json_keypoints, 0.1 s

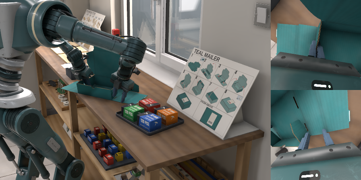R 410 -234 26, 10 33 -94, 0 -94 -34, 44. L 467 26 18, 43 1 -90, 0 -100 0, 3. Base. Camera -820 -1226 669, 76 55 -36, 58 -81 -1
{"right": {"points": [398.1, -273.7, 138.2, 410.1, -203.6, 36.4, 410.2, -263.6, 15.1]}, "left": {"points": [414.9, 25.4, 126.4, 466.9, 14.4, 18.2, 466.8, 37.9, 18.3]}, "base": [0.0, 0.0, 0.000]}

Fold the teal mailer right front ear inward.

{"right": {"points": [403.2, -238.0, 130.9, 412.1, -159.7, 35.9, 412.1, -211.6, 10.6]}, "left": {"points": [411.3, 21.4, 117.6, 461.0, 7.2, 8.6, 461.5, 30.8, 8.4]}, "base": [0.2, 0.1, 0.000]}
